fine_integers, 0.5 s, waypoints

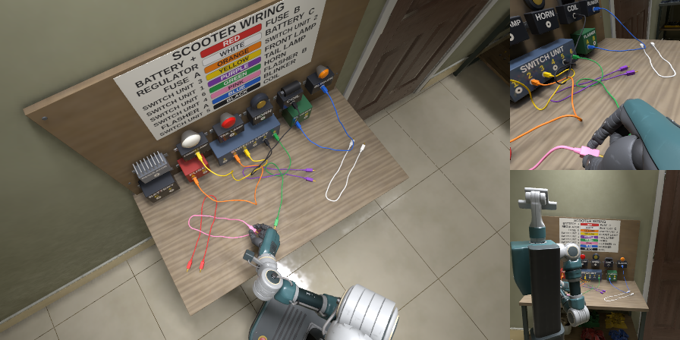R 377 -256 61, 69 -15 -71, -22 -98 -1, 0, tips 14 36 125, 16 56 126, 6 45 62, -10 43 56, -22 42 51. Base. Camera 289 -115 1127, 17 -29 -94, -87 -49 0
37722,-25620,6088,28215,-3170,11593,0,1404,3588,12462,1595,5629,12575,649,4511,6236,-1020,4250,5577,-2164,4179,5055,0,0,0

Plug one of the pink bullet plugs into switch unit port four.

38020,-15925,2326,27260,-7383,9460,46,1850,6450,11265,2178,2840,11187,646,4506,6217,-1034,4276,5541,-2119,4179,5056,21,-7,4
